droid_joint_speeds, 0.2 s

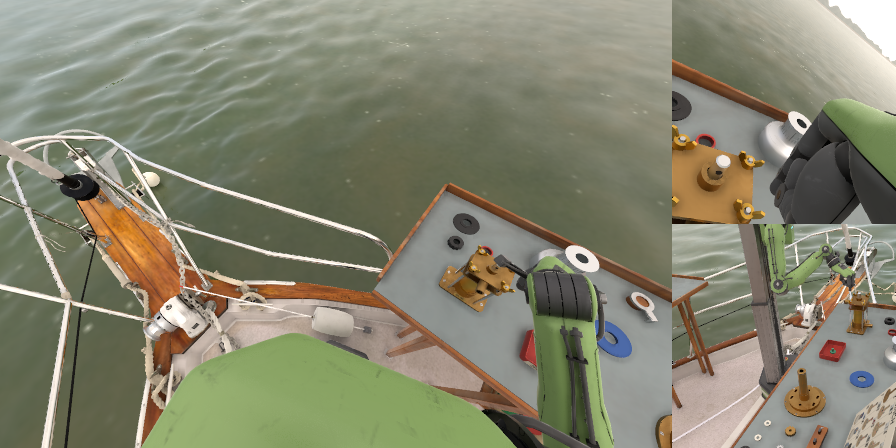R joints -1 34 132 -96 50, 443 -339 247, 13 -10 -99, 78 -61 17, 0, tips 21 44 80, 18 47 124, 6 44 74, -10 40 66. Torso joints 920. Base. Camera 116 23 772, 52 19 -83, 34 -94 0

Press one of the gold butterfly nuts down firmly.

[-0.16, -0.17, 0.04, 0.53, -0.43, 1.00, 0.000, 0.000, 0.000, 0.000, 0.000, 0.000, 0.000, 0.000, 0.000, 0.000, 0.000, 0.000, 0.000, 0.000, 0.000, 0.00]
